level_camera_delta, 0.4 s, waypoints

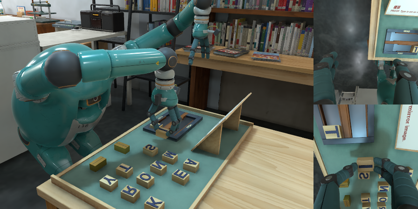R 28 427 803, 0 100 -1, 84 0 -55, 35, tips 0 -27 145, 12 25 147, -12 25 146. L 185 269 1158, 0 100 0, -55 0 -83, 126, tips 0 75 145, 12 -74 147, -12 -74 147. Base. Camera 1242, 1 39 92, 100 -1 0

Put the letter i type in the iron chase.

R497505608501500499485t500516495i500488496m500488496 L500500500 B500500500
